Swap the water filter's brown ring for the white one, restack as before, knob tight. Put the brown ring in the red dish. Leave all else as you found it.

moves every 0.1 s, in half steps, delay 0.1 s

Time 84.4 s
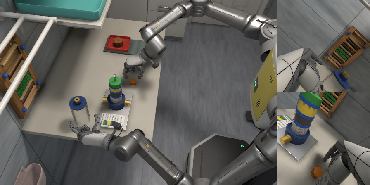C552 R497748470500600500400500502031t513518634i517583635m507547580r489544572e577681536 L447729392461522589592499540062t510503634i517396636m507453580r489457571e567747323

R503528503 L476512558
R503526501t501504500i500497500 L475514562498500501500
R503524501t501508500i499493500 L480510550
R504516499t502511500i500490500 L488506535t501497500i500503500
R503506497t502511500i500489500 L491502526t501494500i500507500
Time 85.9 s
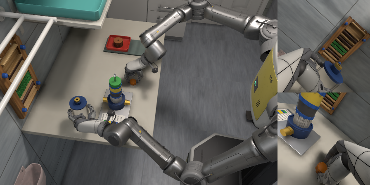C552 R497756470500600500400500502014t515529634i516572635m507547573r489544565e577685535 L440733408461523589592500540044t512491634i516409636m507453576r489457567e561747340

Rt501518495m500500497r500501497 Lt501479498m500500497r500499497
Rt501518495i503481494m500500497r500501497 Lt501479498m500500497r500499497
Rt501518495m500501497 Lt501479498m500500497r500499497
Rt501518495r500501499 L501496497t501479498m500500497r500499497
Rt501518495m500501499r500501499 Lt500479498m500499497
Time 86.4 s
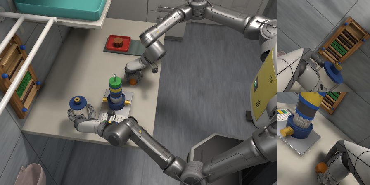C552 R497756470500600500400500502015t515529634i516572635m507548568r489545561e577685535 L440733408461523589592500540044t512491634i516409636m507453571r489455562e561747340

Rt500518495 Lt501479498r500499498
Rt500518495 Lt501479498r500498499
Rt500518495 Lt501479498m500499499
R502496499t500518495 L502494499t500479498
R502482499t500518495 L502482499t500479498
R502464499t500518495 L502462499t500479498i502520498
